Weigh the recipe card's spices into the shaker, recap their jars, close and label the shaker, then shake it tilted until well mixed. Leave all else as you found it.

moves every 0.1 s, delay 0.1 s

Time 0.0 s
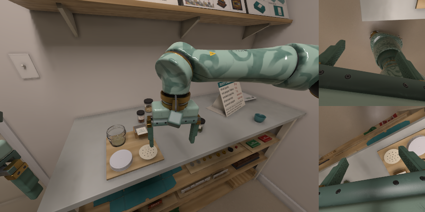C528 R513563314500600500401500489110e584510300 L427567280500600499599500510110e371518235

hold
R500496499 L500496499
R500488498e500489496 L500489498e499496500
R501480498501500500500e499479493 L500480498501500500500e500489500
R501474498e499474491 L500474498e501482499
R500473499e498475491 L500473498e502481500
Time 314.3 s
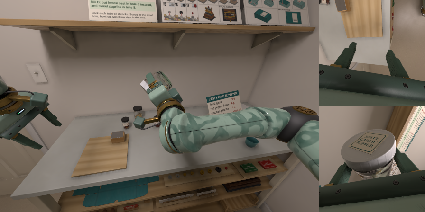C528 R501541351475485596450417474084e587553309 L421561320506595531482532407065e372532252

R501433503495497519500e499472502
R499477497492495525500e501504499
R499568493492494531500e503561490
R502523501491495534500e499535496
R501433503490495536500e492481506
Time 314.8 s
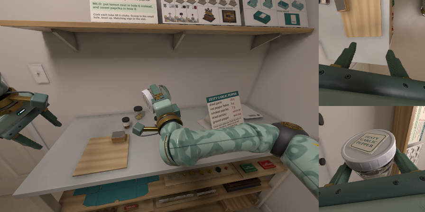C528 R501551351475486596491402483084e587561307 L420561320506595531482532407065e372532251

R499478497490494535500e496510498
R499570494492495532500e504564481
R501525500493496528500e499532493
R502433502493496523500e488472512
R499478498495497515500e496496502
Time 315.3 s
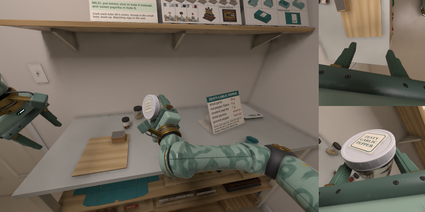C529 R501546351476484596545411497084e585570304 L420561320506595531482531407065e371532250

R498568494e508547481
R501523500502501497500e503515495
R501432502502501489500e492452517
R498479498503502481500e500474508
R498573494507504475500e512528488
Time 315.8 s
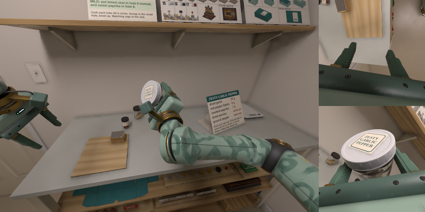C529 R501530351475485596548412498084e584562307 L420561320506595531482531407065e371532250

R502542499509505469500e508509496
R502452501508504468500e499453512
R499449498505503478500e498456511
R498501495502501492500e501496501
R500520500
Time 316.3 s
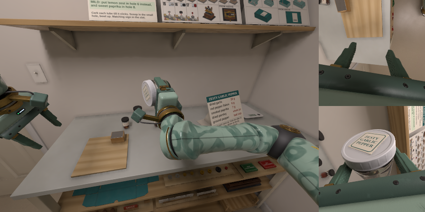C528 R501536350475486596504401486084e586557308 L421561320506595531482531407065e372532251

R502510502
hold
hold
hold
hold
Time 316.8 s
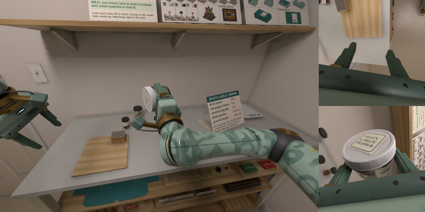C528 R501541350475485596504401486084e586559307 L420561320506595531482531407065e372532251

R500500500
R499500500
hold
hold
hold
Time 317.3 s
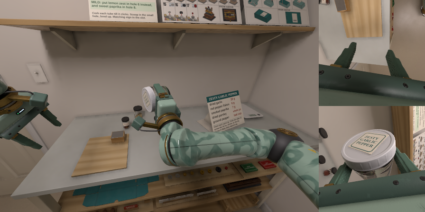C528 R501541350475486596504401486084e586560307 L420561320506595531482531407065e372532251

hold
hold
hold
hold
hold
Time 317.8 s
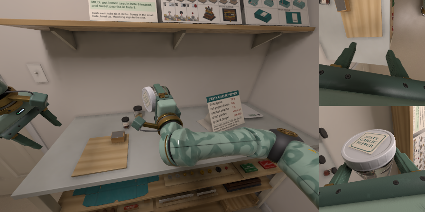C528 R501541350475486596504401486084e586560307 L420561320506595531482531407065e372532251

R496503499497499505500
R491509499493498510500
R488513499490498513500
R486514499489498514500
R486515499489497514500
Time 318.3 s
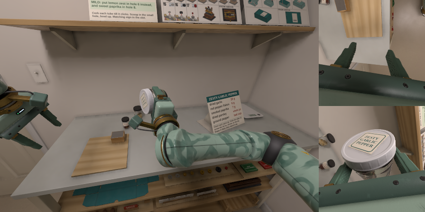C528 R498545350475491596516401495084e582563307 L420561320506595531482531407065e372532251

R486515498489497515500
R486515498489497515500e488512498
R486515498488497515500
R485514498488497515500
R486514498489498515500
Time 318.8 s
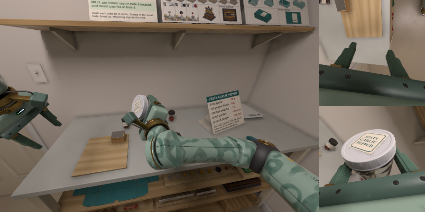C528 R490554350470506595544412519084e574572306 L420561320506595531482531407065e372532251

R486515498489498515500
R485514498489497514500
R485514498489497515500
R485514498489497515500
R486514498489497515500
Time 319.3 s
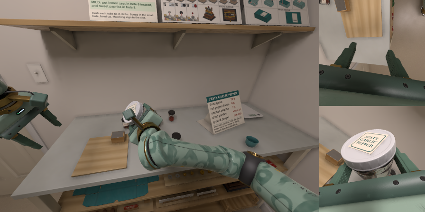C528 R481562350463516591565434538084e568582302 L420561320506595531482531407065e372532251

R486514498489497515500
R485515498489498515500e492515491
R484515497489497515500e491515490
R484516497488497515500
R482518497488497515500
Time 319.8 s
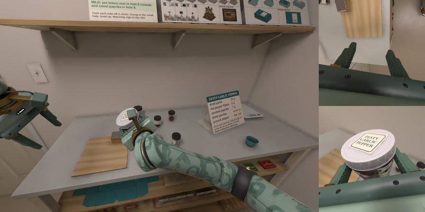C528 R473571349453523585577463553084e564591297 L420561320506595531482531407065e372532251

R479521498489498515500
R476526497489497515500
R472533497491497513500
R468539497492498510500
R467542496496499506500
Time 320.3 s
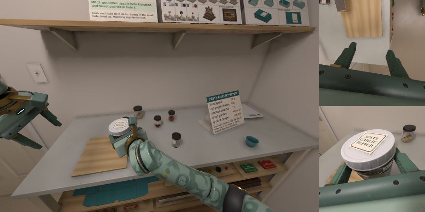C528 R460585349443525578580495560084e554602286 L420561320506595531482531407065e372532251

R469543496e477511480
R475539497
R482534497500499500500
R490529497
R497523498
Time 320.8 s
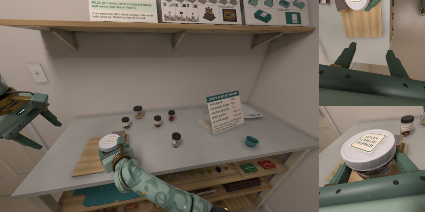C528 R447604348441525577579500561084e545606279 L420561320506595531482531407065e372532251

R500512499
R501504499
hold
hold
hold
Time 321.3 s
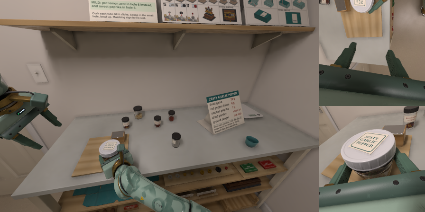C528 R446611348441525577579500561084e544607276 L420561320506595531482531407065e372532251

hold
R500498499
hold
hold
R500498500
hold
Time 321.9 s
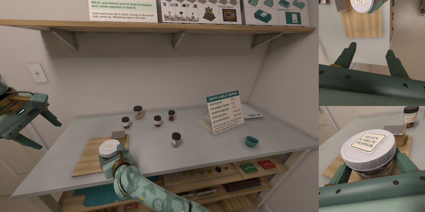C528 R446611348441525577579500561084e544607276 L420561320506595531482531407065e372532251

hold
R501500499
R501501499
R500502499
R500502499
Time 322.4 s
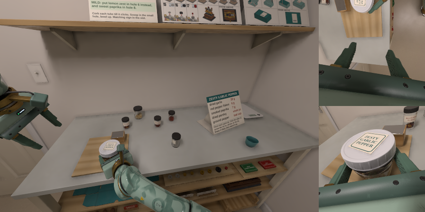C528 R446611348441525577579500561084e544607276 L420561320506595531482531407065e372532251

R500502499
R500503500
R500503500
R501503499
R500499499
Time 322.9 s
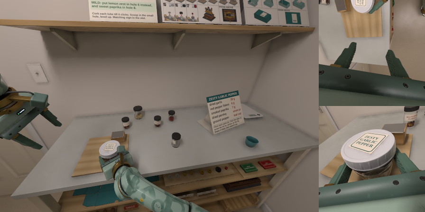C528 R446612348441524577579500561084e544608275 L420561320506595531482531407065e372532251

hold
hold
R501499500
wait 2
R501499499500500500526
hold
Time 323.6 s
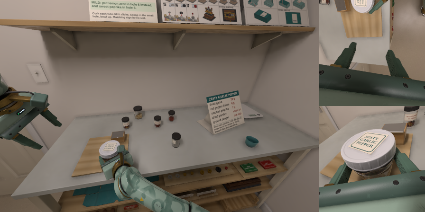C528 R446612348441525577579500561084e544608276 L420561320506595531482531407065e372532251

hold
R500500500
R503499496
R510496487
R518492477500501500500
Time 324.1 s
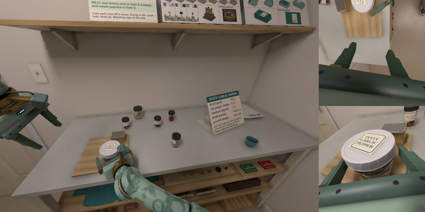C528 R447612348441525577579500561110e545608275 L420561320506595531482531407065e372532251

R523485470
R523477468
R520468474
R516462481
R511464487
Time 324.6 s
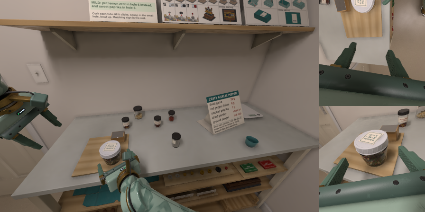C528 R458601332441525577579500561110e556613272 L420561320506595531482531407065e372532251

R506471491e500494511
R503484496
R501495499
hold
hold
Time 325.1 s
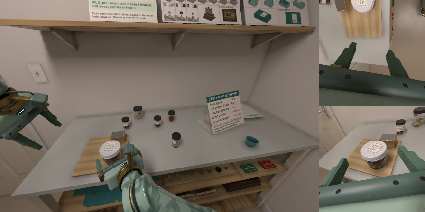C528 R460591329441526577579500561110e556611274 L420561320506595531482531407065e372532251

hold
hold
hold
hold
hold
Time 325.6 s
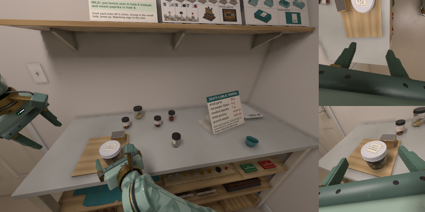C528 R460591329441525577579500561110e556611274 L420561320506595531482531407065e372532251

hold
hold
hold
hold
hold
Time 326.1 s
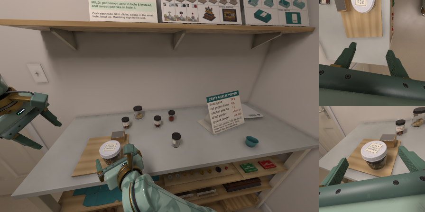C528 R460591329441525577579500561110e556611274 L420561320506595531482531407065e372532251

done
